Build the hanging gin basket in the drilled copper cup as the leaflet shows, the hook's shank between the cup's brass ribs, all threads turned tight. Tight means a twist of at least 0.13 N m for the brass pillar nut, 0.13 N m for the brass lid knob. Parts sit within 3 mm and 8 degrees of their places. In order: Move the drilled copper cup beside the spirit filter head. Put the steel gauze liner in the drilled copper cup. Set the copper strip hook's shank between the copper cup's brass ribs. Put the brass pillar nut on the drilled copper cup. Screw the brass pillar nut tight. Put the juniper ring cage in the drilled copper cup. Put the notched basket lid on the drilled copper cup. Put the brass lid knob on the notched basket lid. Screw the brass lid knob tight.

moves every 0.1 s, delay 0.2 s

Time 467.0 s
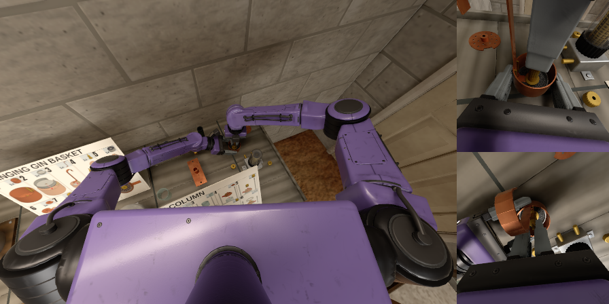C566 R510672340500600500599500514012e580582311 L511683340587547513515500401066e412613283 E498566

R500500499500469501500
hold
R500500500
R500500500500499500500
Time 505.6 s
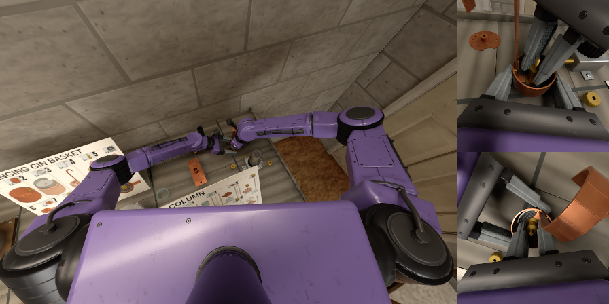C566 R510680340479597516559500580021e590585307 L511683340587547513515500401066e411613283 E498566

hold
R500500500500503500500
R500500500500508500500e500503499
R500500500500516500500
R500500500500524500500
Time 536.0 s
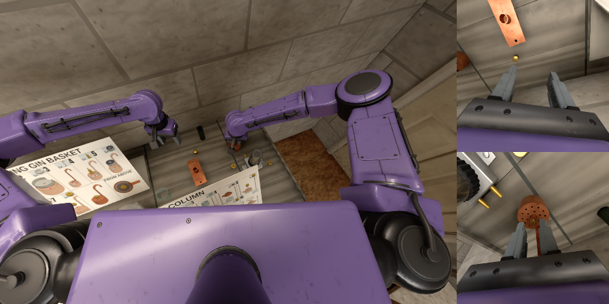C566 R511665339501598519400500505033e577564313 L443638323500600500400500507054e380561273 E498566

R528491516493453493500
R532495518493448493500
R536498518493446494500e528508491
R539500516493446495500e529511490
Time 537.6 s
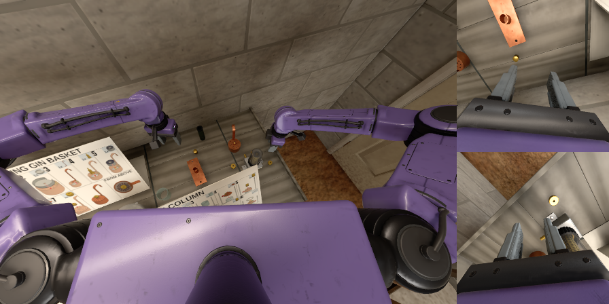C565 R555665327500600501488501401039e619569290 L443638323500600500400500507054e379561273 E498566

R502519487
hold
hold
hold
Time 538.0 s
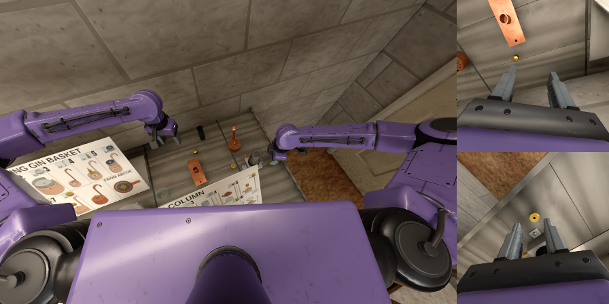C566 R556673318500600500489500401039e620571288 L443638323500600500400500507054e379561273 E498566

hold
R500506500
R500511500
R500518499
R500522499
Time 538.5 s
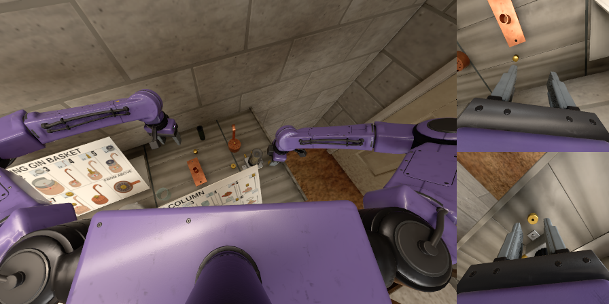C566 R556674318500600500489500401039e619572289 L443638323500600500400500507054e379561273 E498566

R501522499
R500519499
R501514500
R500510500
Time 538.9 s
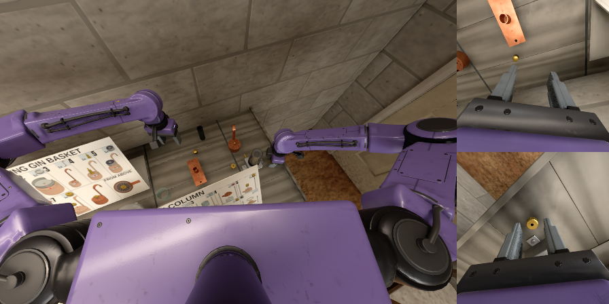C566 R556680317500600499489499401039e618574290 L443638323500600500400500507054e380561273 E498566

hold
hold
hold
hold
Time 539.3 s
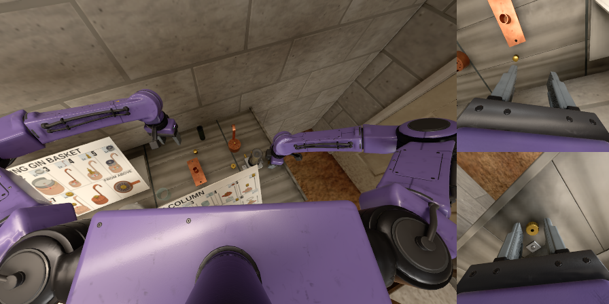C566 R557684317500600500489500401039e616576291 L443638323500600500400500507054e379561273 E498566

R500500500500501499461
hold
hold
R500500500500500500500
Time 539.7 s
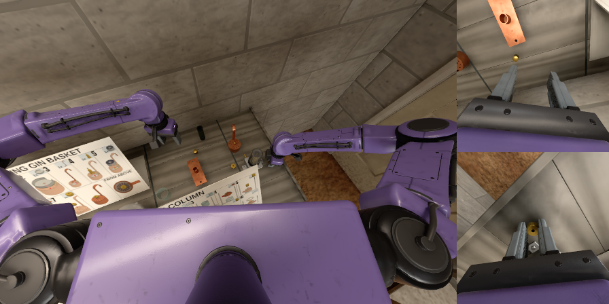C566 R557684317500600500489500401021e616576292 L443638323500600500400500507054e379561273 E498566

hold
R500497500
R500492500e505499495
R500484500
R500476500
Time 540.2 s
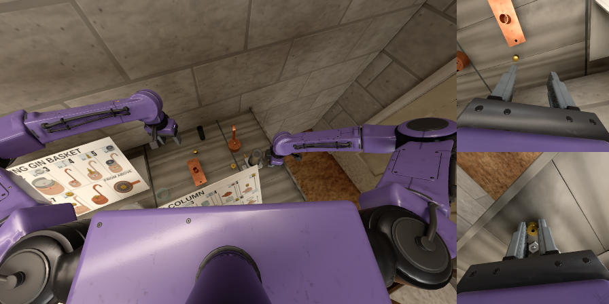C566 R557684317500600500489500401021e616576292 L443638323500600500400500507054e379561273 E498566

R500474500
R500476500
R500483500
hold
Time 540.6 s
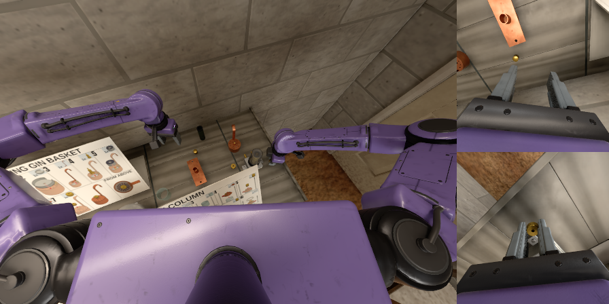C566 R557677317500600500489500401021e618574290 L443638323500600500400500507054e379561273 E498566

R500496500
hold
hold
R500492499 L504494501500497498534
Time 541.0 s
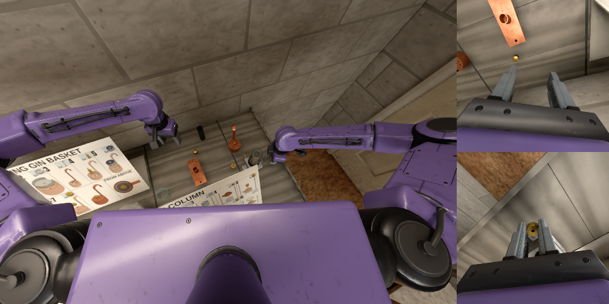C566 R557674317500600500489500401021e619572289 L443638323500600500400500507054e379561273 E498566

R499483501500498500500 L509491502500491495500
R497469507500490500500 L522497506500479488500
R494460517500480500500e502485499 L534508509499467481500
R489464531500467500500e493487509 L544520512497458475500
R484474543500457500500e484493519 L549527514494454472500
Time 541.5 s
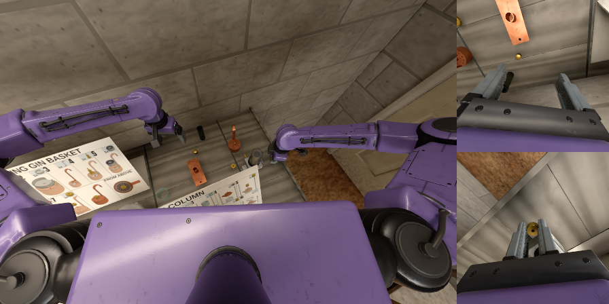C566 R556670318500600500491500400021e620570288 L446637324504600500400504499088e379561273 E498566

R481486551500450500500e475499528 L550530515491453470500
R478494554500447500500 L551531515487453469500
R475498550500445500500 L550531514484454469500e508529510
R470498544501443500500 L550530514481456468500e510531511
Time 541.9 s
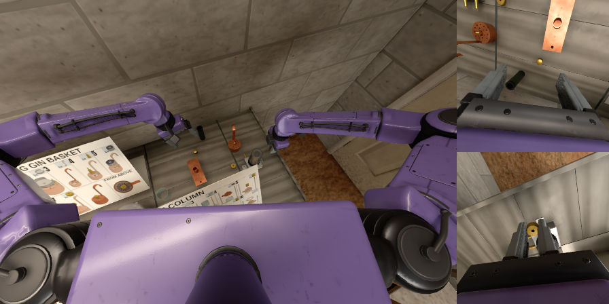C566 R552661329500600500529500404021e617567292 L459643328529596503415528456088e381565276 E498566

R465499533501442500500 L550529513477458468500e512535511
R459499523501441501500 L549528514475460467500e515539511
R454500511500442500500 L549528514471462467500e518546509
R449500501500442500500 L548530514470465468500e521555505
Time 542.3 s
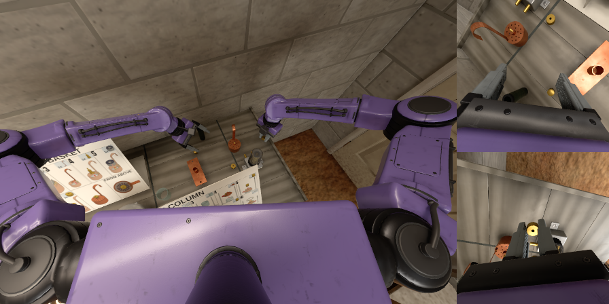C566 R544660343501600500577499437021e606568301 L475652332556582507456537418088e384573279 E498566

R446500491500443500500 L546536513471470471500e526563501
R444499485500444500500 L542543511475476476500
R444500481500445501500e467510513 L532542508483484483500
R447501481500448501500e468511511 L522535505490491490500
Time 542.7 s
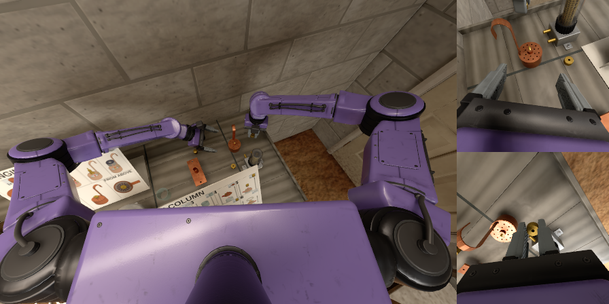C566 R530660345501600500600499493021e596572307 L489661336577563510500516401088e390588282 E498566

R461507487500461501500e473513508 L512523502
R476513494500475500500e482513504 L506512500499498498500
R490513499
R496509501
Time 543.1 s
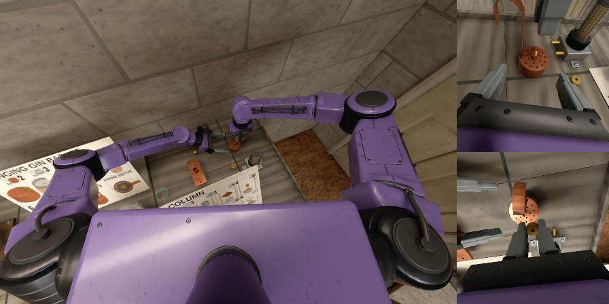C566 R514661339501600500589500546021e586575310 L498673338584552512514500401088e398602282 E498566

hold
L500500500
hold
hold
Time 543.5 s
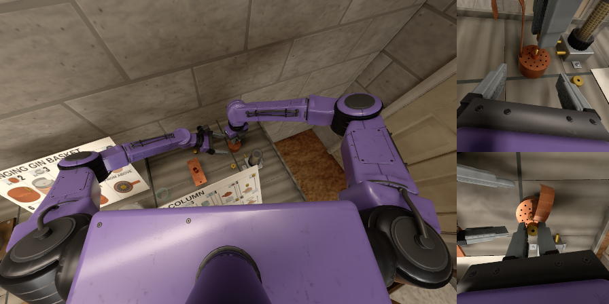C566 R511664339501600500584499555021e583577311 L498674338585552513515500401088e399604281 E498566

L505503501
L511507501
L520512502
L526516503
L528517503
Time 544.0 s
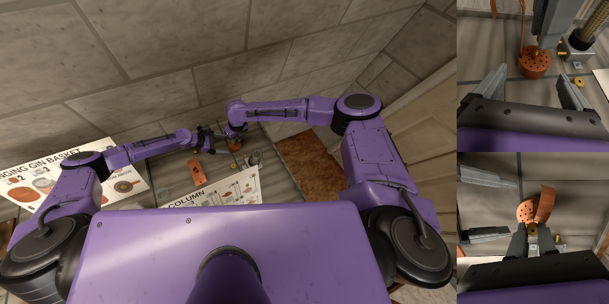C566 R511664339501600500584499555021e583577311 L501676339585552513515500401088e401605282 E498566

L526516503
L520512502
L514508502
L508504501
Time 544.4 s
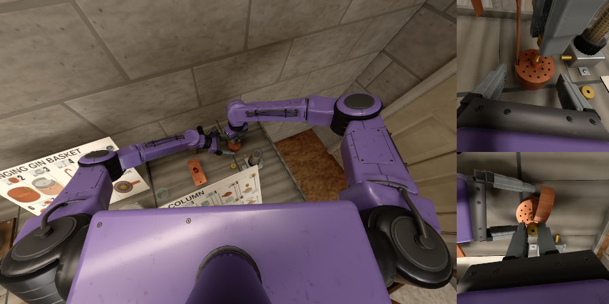C566 R511664339501600500584499555021e583577311 L508680340585552513515500401088e407608284 E498566

hold
hold
hold
hold
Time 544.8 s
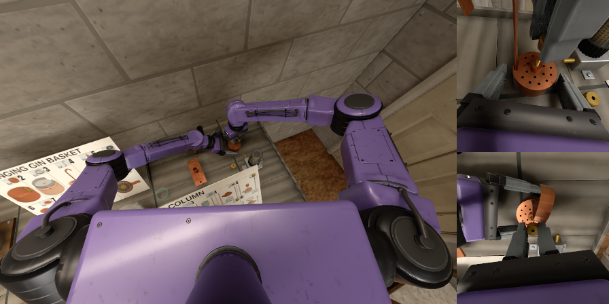C566 R511664339501600500584499555021e583577311 L510682340585552513515500401088e410609285 E498566

L500500500500500500493
hold
L500500500500500500493
hold
L500500500500500500493
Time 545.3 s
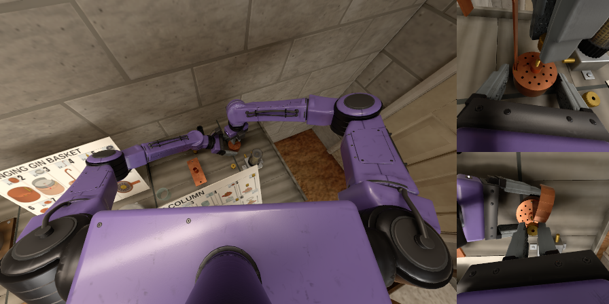C566 R511664339501600500584499555021e583577311 L510682340585552513515500401081e410609286 E498566

hold
L500500500500500500493
hold
hold
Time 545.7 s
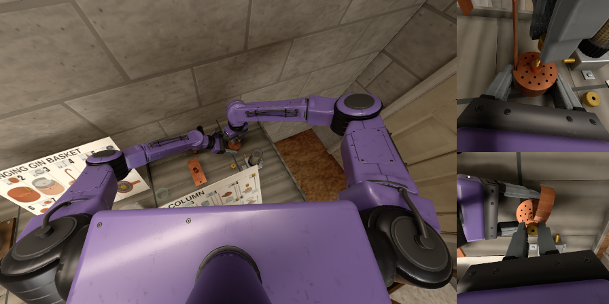C566 R511664339501600500584499555021e583577311 L510682340585552513515500401067e410609286 E498566

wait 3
Re499495501
Re495485503
Re490475505
Re488469505
Re487472505
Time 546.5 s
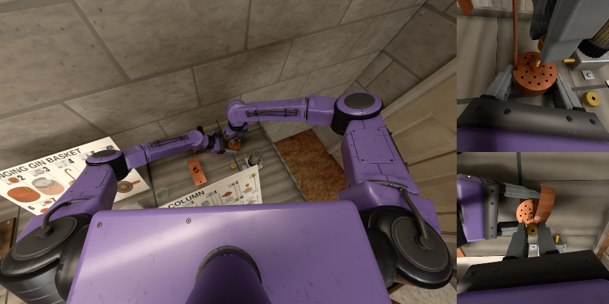C566 R511664339501600500584499555021e582576311 L510682340585552513515500401066e410609286 E498566

hold
hold
hold
hold
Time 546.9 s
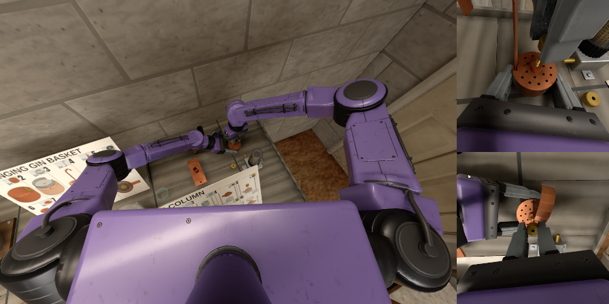C566 R511664339501600500584499555021e579568313 L511682340585552513515500401066e411609286 E498566

hold
R499501501500500501500
R498504503
R498508503
R498511503
